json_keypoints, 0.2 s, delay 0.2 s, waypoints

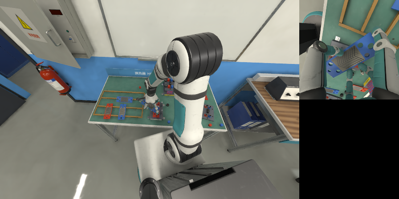R 440 37 117, -1 1 -100, 61 -80 -2, 53, tips 0 -35 138, 90 -29 145, 19 29 139, -19 29 138, -89 -29 145. Base. Camera 11 167 828, 56 -16 -82, -27 -96 0
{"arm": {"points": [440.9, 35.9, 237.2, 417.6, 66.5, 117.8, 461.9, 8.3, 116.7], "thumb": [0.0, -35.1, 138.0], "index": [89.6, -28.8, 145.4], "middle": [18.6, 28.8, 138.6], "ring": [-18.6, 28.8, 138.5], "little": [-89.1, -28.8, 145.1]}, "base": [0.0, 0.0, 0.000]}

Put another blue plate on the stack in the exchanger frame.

{"arm": {"points": [436.5, 15.2, 237.4, 426.5, 44.7, 117.8, 445.0, -11.0, 116.9], "thumb": [0.0, -21.0, 129.6], "index": [89.5, -28.7, 145.4], "middle": [17.6, 18.8, 134.6], "ring": [-16.4, 19.7, 134.6], "little": [-88.7, -28.7, 145.3]}, "base": [-0.4, 0.2, 0.000]}
